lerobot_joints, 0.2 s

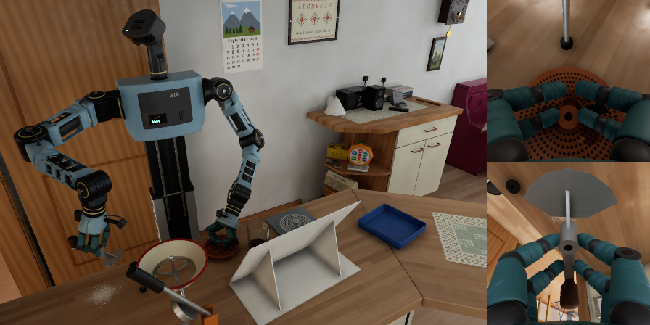R joints 79 52 -90 88 77 -93 63, 495 -330 1120, -11 -21 -97, 89 -46 0, 17, tips 19 -17 130, 19 16 130, -19 13 129, -19 -12 129. L joints 5 30 -41 91 -122 33 -132, 439 56 930, 38 -64 -67, -86 -52 0, 7, tips 19 13 106, 19 -10 104, -19 -17 108, -19 17 108. Torso joints 934. Base. Camera 1368 -199 1765, -83 34 -45, 40 92 -4
{"right_j1.pos": 79.2, "right_j2.pos": 52.3, "right_j3.pos": -90.4, "right_j4.pos": 87.8, "right_j5.pos": 77.3, "right_j6.pos": -93.2, "right_j7.pos": 63.5, "right_grip.pos": 15, "right_thumb_x.pos": 18.6, "right_thumb_y.pos": -16.6, "right_thumb_z.pos": 130.0, "right_index_x.pos": 18.6, "right_index_y.pos": 16.1, "right_index_z.pos": 129.7, "right_middle_x.pos": -18.6, "right_middle_y.pos": 12.5, "right_middle_z.pos": 128.8, "right_ring_x.pos": -18.6, "right_ring_y.pos": -12.4, "right_ring_z.pos": 129.1, "left_j1.pos": 5.0, "left_j2.pos": 30.4, "left_j3.pos": -41.2, "left_j4.pos": 90.9, "left_j5.pos": -122.1, "left_j6.pos": 33.3, "left_j7.pos": -132.1, "left_grip.pos": 6, "left_thumb_x.pos": 18.6, "left_thumb_y.pos": 13.4, "left_thumb_z.pos": 106.1, "left_index_x.pos": 18.6, "left_index_y.pos": -9.9, "left_index_z.pos": 104.2, "left_middle_x.pos": -18.6, "left_middle_y.pos": -17.0, "left_middle_z.pos": 108.0, "left_ring_x.pos": -18.6, "left_ring_y.pos": 17.3, "left_ring_z.pos": 108.3, "t1.pos": 934.3, "forward.pos": 0.0, "left.pos": 0.0, "turn_left.pos": 0.0}

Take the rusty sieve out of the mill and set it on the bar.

{"right_j1.pos": 79.2, "right_j2.pos": 52.3, "right_j3.pos": -90.4, "right_j4.pos": 87.8, "right_j5.pos": 77.3, "right_j6.pos": -93.3, "right_j7.pos": 63.5, "right_grip.pos": 2, "right_thumb_x.pos": 18.5, "right_thumb_y.pos": -5.9, "right_thumb_z.pos": 125.9, "right_index_x.pos": 18.6, "right_index_y.pos": -1.3, "right_index_z.pos": 122.3, "right_middle_x.pos": -18.6, "right_middle_y.pos": -1.2, "right_middle_z.pos": 122.0, "right_ring_x.pos": -18.6, "right_ring_y.pos": 1.0, "right_ring_z.pos": 123.0, "left_j1.pos": 5.6, "left_j2.pos": 29.3, "left_j3.pos": -42.1, "left_j4.pos": 87.5, "left_j5.pos": -120.6, "left_j6.pos": 31.6, "left_j7.pos": -134.5, "left_grip.pos": 7, "left_thumb_x.pos": 18.6, "left_thumb_y.pos": 14.1, "left_thumb_z.pos": 106.2, "left_index_x.pos": 18.6, "left_index_y.pos": -11.8, "left_index_z.pos": 105.2, "left_middle_x.pos": -18.6, "left_middle_y.pos": -11.1, "left_middle_z.pos": 104.1, "left_ring_x.pos": -18.6, "left_ring_y.pos": 10.8, "left_ring_z.pos": 104.3, "t1.pos": 934.4, "forward.pos": -0.1, "left.pos": 0.1, "turn_left.pos": 0.0}
